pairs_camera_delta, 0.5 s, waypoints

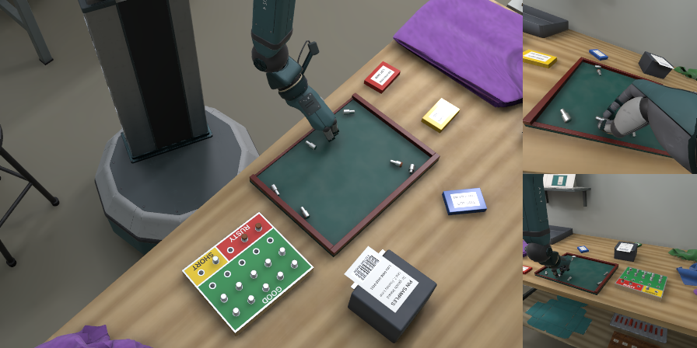R 155 -100 1375, 34 34 87, 48 73 -48, 2, tips 15 33 124, 16 56 126, 7 44 72. Camera 1133, -1 -54 -84

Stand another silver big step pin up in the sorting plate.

position x=-3 y=+1 z=+2 rotation rx=+9.5 ry=+32.2 rz=+2.3 grip=-2 thumb thumb_x=+0 thumb_y=+1 thumb_z=+0 index index_x=+0 index_y=-2 index_z=+0 middle middle_x=+0 middle_y=+0 middle_z=+0
